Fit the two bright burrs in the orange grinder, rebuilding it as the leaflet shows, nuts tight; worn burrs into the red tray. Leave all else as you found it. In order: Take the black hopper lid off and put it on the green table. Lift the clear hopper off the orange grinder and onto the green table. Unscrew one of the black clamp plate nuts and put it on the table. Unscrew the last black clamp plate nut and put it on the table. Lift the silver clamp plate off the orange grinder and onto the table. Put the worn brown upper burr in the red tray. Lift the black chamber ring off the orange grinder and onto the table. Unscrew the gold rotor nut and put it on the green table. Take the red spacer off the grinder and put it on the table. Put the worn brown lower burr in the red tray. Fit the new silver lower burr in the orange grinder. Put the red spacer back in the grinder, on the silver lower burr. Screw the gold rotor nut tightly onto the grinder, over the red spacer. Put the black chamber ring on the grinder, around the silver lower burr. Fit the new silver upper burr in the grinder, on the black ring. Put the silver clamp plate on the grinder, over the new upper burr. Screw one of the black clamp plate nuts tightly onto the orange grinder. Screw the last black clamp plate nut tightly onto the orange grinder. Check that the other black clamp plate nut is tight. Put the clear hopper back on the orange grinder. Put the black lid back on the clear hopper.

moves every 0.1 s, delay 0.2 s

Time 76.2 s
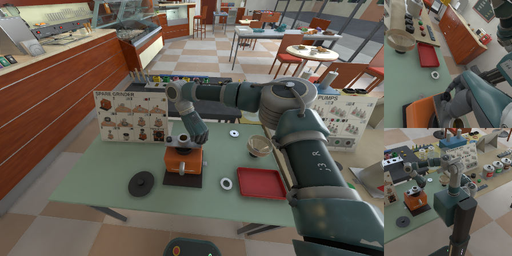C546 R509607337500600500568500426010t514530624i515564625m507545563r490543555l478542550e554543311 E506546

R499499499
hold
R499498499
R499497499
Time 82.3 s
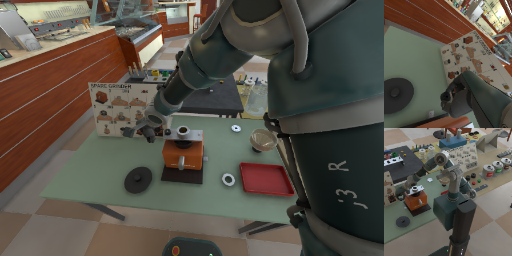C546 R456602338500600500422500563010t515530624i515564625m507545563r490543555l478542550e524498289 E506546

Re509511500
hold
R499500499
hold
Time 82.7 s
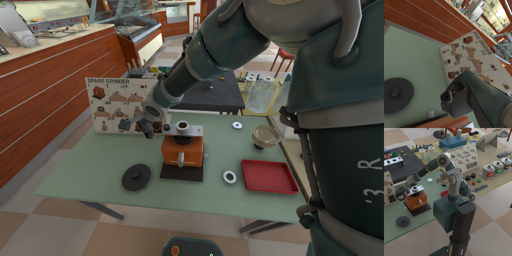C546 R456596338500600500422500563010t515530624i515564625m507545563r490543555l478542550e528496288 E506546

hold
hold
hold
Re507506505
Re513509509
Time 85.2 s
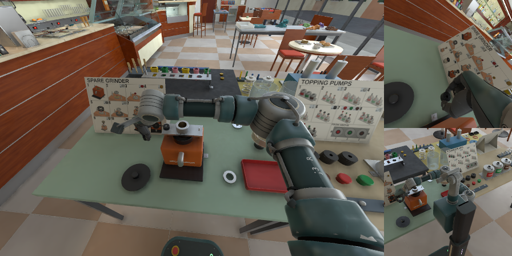C546 R452604338500600500433500574010t514530624i515564625m507545563r490543555l478542550e550554312 E506546

R486523499501520500500e473519500
R485524499501519500500e472525498
R486524499501519499500e471528496
R486525499500519499500e470528494
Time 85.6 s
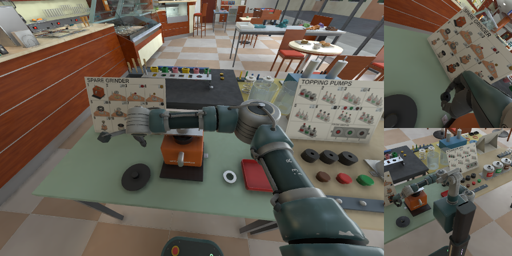C546 R447612338499600500456500590010t514530624i515564625m507545563r490543555l478542550e539561312 E506546

R487530499500516500500e474532492
R489535499500511500500e480535490
R493533499500506500500e487533490
R497523499501503500500e494527491
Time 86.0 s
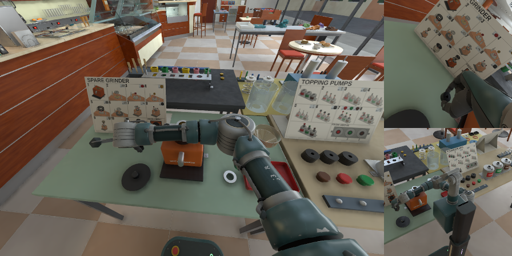C546 R441624338500600500479500598010t514530624i515564625m507545563r490543555l478542550e529574309 E506546

R500512499e499518494
hold
R500500500
hold
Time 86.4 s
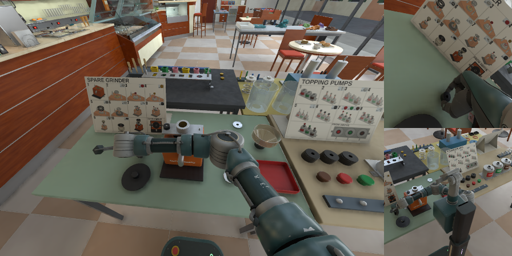C546 R440633338500600500483500599010t514530624i515564625m507545563r490543555l478542550e527582306 E506546

hold
R500500499
R500502499
R500503499
R500504499
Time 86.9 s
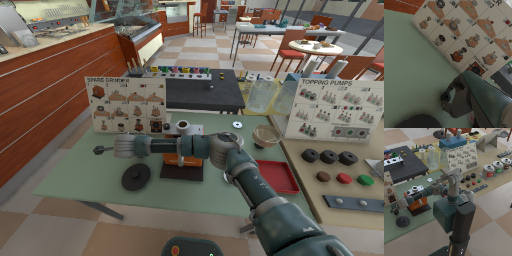C546 R440633338500600500483500599010t514530624i515564625m507545563r490543555l478542550e527582306 E506546

R500503499
R500500499
hold
hold
R500500499
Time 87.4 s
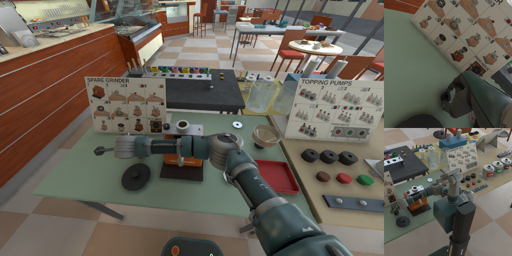C546 R440634338500600500483500599010t514530624i515564625m507545563r490543555l478542550e527583306 E506546

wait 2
Rt503514496i503486496
R500500499500501500500t501506498i501493498
Rt500499500i500501500
R500498499500500500500
R501489499500499500500t500499500i500502500
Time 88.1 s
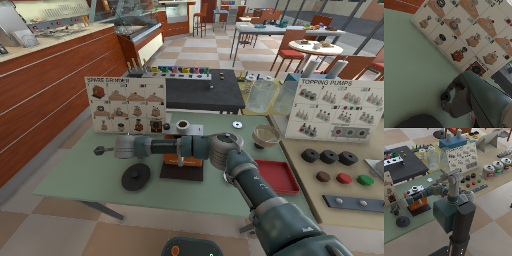C546 R440634338500600500484500599011t515529624i516564625m507545563r490543555l478542550e527583306 E506546

R501477499t500498500i500502500
R504463499500503500500t500496500i500504500
R508453500500508500500t500495500i500505500m500499505r500498504l500498504e500476507
R517449501500519500500m500499506l500499503e499460510
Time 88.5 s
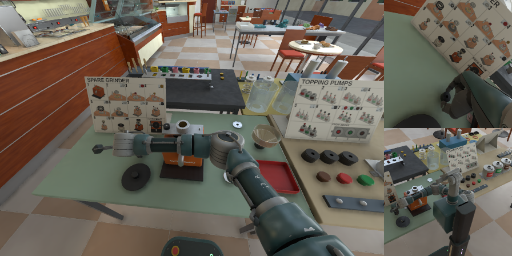C546 R440628338500600500483500599014t514527624i515567625m507545563r490543555l478542550e528579307 E506546

R524450502500530499500t501497501m500500506r500498507l501498506e496449509
R529451501500539499500m500500506r500500504l500499502e494439506
R530451501500544499500m500500505r500500503l501498503
R530451501500548499500m499499504r500500502l501499503
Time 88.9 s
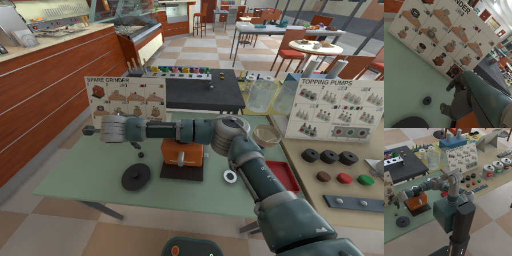C546 R448608339500600500514500599021t515522624i515572625m507544569r490541561l478540555e527560311 E506546

R530454502499550499500r500500502
R531457502499551499500r500500502e487413485
R532461502500552499500m500500501r500500502l500500501e488416479
R533473501500551499500e489446481
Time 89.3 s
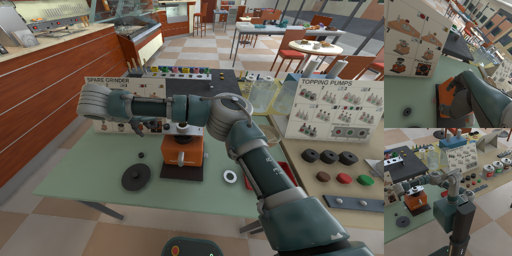C546 R460589339500600500573500569021t515522625i515572625m506543574r490541564l479539558e522537308 E506546

R533486502500548499500r500499501e493469486
R529496503500537499500e499484493
R521501502500524500500e503493498
R511502500499512500500e503499500
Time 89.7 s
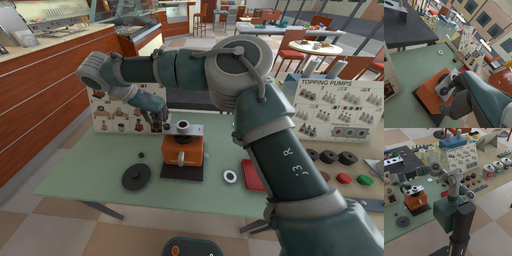C546 R473579340500600501600500508021t515522625i515572625m506543574r490541566l479538559e520521302 E506546

hold
hold
R500500499
hold
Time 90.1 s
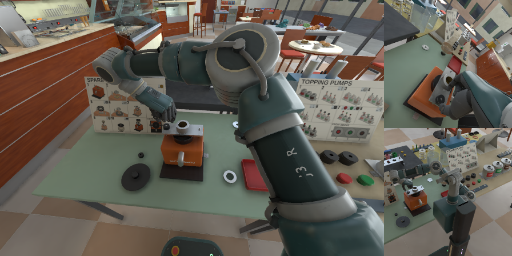C546 R477580340500600500600500492021t515522625i515572625m506543574r490540566l479538559e521520302 E506546

hold
hold
R501499499
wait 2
R500500499
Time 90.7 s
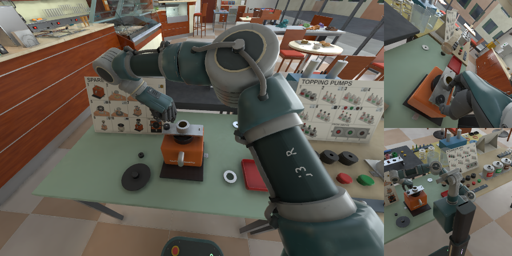C546 R477580340500600499600500492021t515522625i515572625m506543574r490540566l479538559e521520302 E506546

hold
R499501499
R498503499501500500500
R498504499
R499505498
R500505498
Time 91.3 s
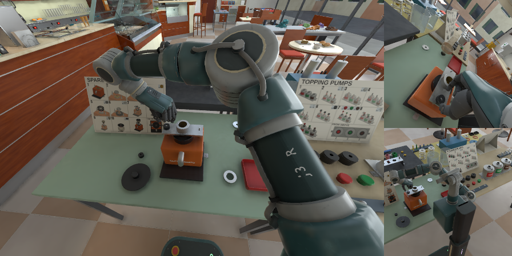C546 R476580341500600500600500493021t515522625i515572625m506543574r490540566l479538559e520521302 E506546

R501505499e502508504
R501505499
R501505499
R500504499
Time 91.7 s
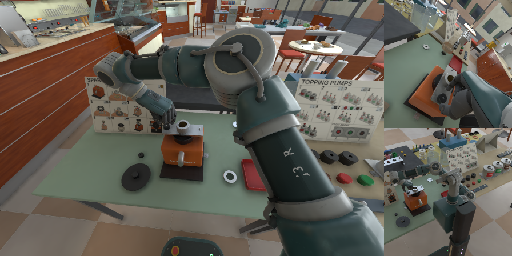C546 R476583340500600500600500492021t515522625i515572625m506543574r490540566l479538559e521523303 E506546

R500504499
R500505499
R500505499e501509504
R500505498e501508504
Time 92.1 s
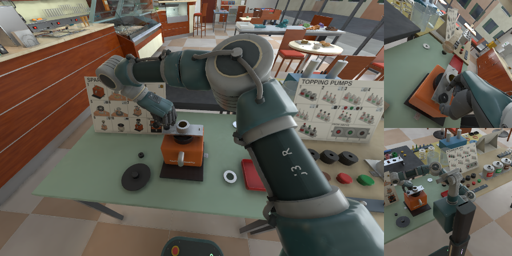C546 R476584341500600500600500492021t515522625i515572625m506543574r490540566l479538559e521524304 E506546

R500505499
R500504499
hold
Ri500501501
